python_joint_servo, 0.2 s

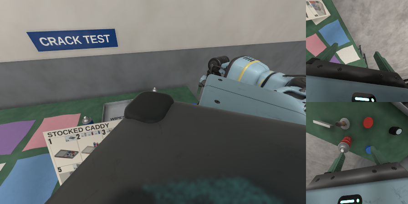R joints 102 137 -97 101 -94 86 -116, 20 -703 208, 1 0 -100, 99 -17 1, 78. L joints 114 34 -76 69 94 -116 37, 525 273 465, 0 0 -100, 0 100 0, 110. Torso joints 514. Base. Head -63 41. Camera 56 -75 646, 34 -67 -66, -89 -45 0
right.servo_j([1.788, 2.391, -1.689, 1.770, -1.634, 1.502, -2.016])
right.gripper.move(0.078)
left.servo_j([1.981, 0.602, -1.322, 1.208, 1.642, -2.019, 0.649])
left.gripper.move(0.110)
torso.move(0.514)
base.move(0.000, 0.000, 0.000)
head.move(-1.099, 0.722)

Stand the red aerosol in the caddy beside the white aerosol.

right.servo_j([1.785, 2.485, -1.697, 1.773, -1.646, 1.493, -2.106])
right.gripper.move(0.081)
left.servo_j([1.979, 0.599, -1.324, 1.205, 1.641, -2.018, 0.648])
head.move(-1.097, 0.723)
